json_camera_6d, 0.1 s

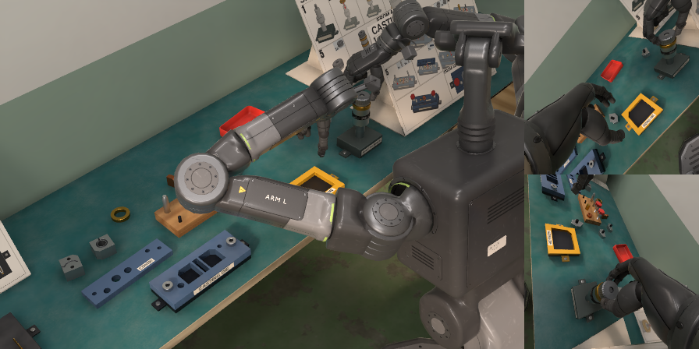R 245 -192 1677, 5 75 65, -100 5 2, 33, tips 16 22 124, 23 70 126, 5 70 125, -10 42 56, -22 42 51. L 109 -71 1482, 5 76 65, 45 57 -69, 58, tips 15 -10 125, 24 -83 126, 6 -83 125, -10 -40 66, -22 -39 60. Base. Camera 1108, -5 -76 -65
{"right": {"position": [0.245, -0.192, 1.677], "rotation": [0.016, 0.654, -0.756, -0.999, 0.049, 0.021], "gripper": 0.033, "thumb": [0.016, 0.022, 0.124], "index": [0.023, 0.070, 0.126], "middle": [0.005, 0.070, 0.125], "ring": [-0.010, 0.042, 0.056], "little": [-0.022, 0.042, 0.051]}, "left": {"position": [0.109, -0.071, 1.482], "rotation": [0.892, -0.327, 0.314, 0.450, 0.566, -0.690], "gripper": 0.058, "thumb": [0.015, -0.010, 0.125], "index": [0.024, -0.083, 0.126], "middle": [0.006, -0.083, 0.125], "ring": [-0.010, -0.040, 0.066], "little": [-0.022, -0.039, 0.060]}, "base": [0.000, 0.000, 0.000]}

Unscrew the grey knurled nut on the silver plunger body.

{"right": {"position": [0.245, -0.192, 1.678], "rotation": [0.468, 0.561, -0.683, -0.883, 0.339, -0.325], "gripper": 0.018, "thumb": [0.019, 0.067, 0.104], "index": [0.021, 0.044, 0.117], "middle": [0.005, 0.047, 0.115], "ring": [-0.010, 0.042, 0.056], "little": [-0.022, 0.042, 0.051]}, "left": {"position": [0.109, -0.072, 1.482], "rotation": [0.892, -0.326, 0.314, 0.450, 0.566, -0.691], "gripper": 0.058, "thumb": [0.015, -0.010, 0.125], "index": [0.024, -0.083, 0.126], "middle": [0.006, -0.083, 0.125], "ring": [-0.010, -0.040, 0.066], "little": [-0.021, -0.039, 0.059]}, "base": [0.000, 0.000, 0.000]}
